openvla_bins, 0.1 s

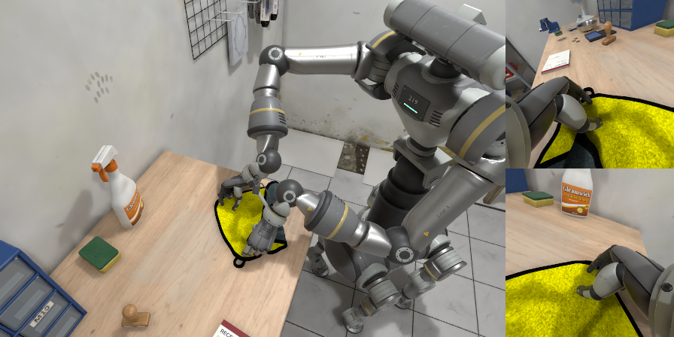R -76 115 960, -17 92 36, -90 -29 32, 17, tips 13 19 105, 13 61 105, 5 36 62, -8 34 56, -18 33 50. L -17 217 856, -39 53 75, 34 -68 65, 17, tips 13 -19 104, 13 -61 105, 5 -37 62, -8 -34 56, -18 -33 51. Camera 1653, -1 -71 -71

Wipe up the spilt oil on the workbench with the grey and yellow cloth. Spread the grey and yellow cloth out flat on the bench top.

128 128 128 128 128 128 33 128 130 127 128 127 128 128 128 128 128 128 128 128 128 128 128 128 129 128 128 128 40 128 127 128 128 129 128 128 128 128 128 128 128 128 128 128
